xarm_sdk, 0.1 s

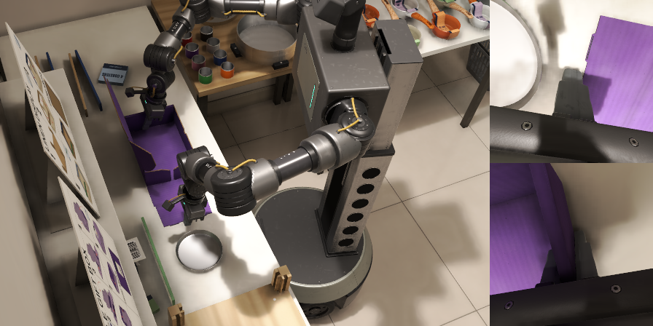R 620 -159 20, 31 6 -95, 22 -97 1, 10. L 509 246 20, 13 3 -99, 23 -97 0, 0. Base. Camera 580 1294 1675, -13 -60 -79, -99 14 6
right.set_servo_cartesian([619.6, -158.6, 19.7, 179.6, -18.2, 13.0])
right.set_gripper_position(76)
left.set_servo_cartesian([508.9, 245.8, 19.7, -179.8, -7.7, 13.5])
left.set_gripper_position(0)
base.move(0.0, 0.0, 0.0)

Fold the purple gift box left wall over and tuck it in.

right.set_servo_cartesian([622.5, -160.5, 5.0, 179.6, -20.8, 12.9])
right.set_gripper_position(73)
left.set_servo_cartesian([512.0, 243.1, 12.6, -179.6, -7.7, 13.5])
